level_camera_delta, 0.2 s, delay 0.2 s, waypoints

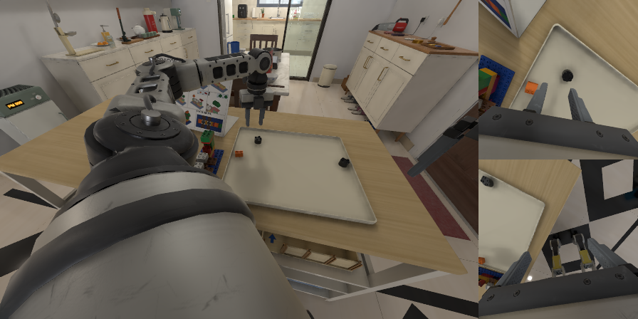R 306 183 113, 0 100 0, 47 0 -88, 110. L 59 334 550, 0 100 -1, 99 0 17, 42. Base. Head 62 44. Camera 446, 0 70 71, 100 0 0

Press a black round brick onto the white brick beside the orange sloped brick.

R500500500 L523562508501487500500 B500500500 E499500
